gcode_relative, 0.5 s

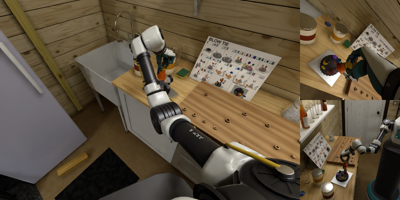R 612 -313 1131, 0 0 -100, 50 -87 0, 19, tips 11 30 124, 24 63 125, 6 66 125, -10 41 58, -22 41 53. Base. Head -21 48. Camera 68 -31 1548, 62 -24 -75, -36 -93 0

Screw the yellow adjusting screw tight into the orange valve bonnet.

G91 G1 X0.5 Y0.0 Z0.0 A0.1 B-0.3 C-12.1 S4.4
M100 (thumb) 2.9 0.4 -0.5
M100 (ring) 0.1 1.0 -1.0
M100 (little) -0.3 0.7 -0.9
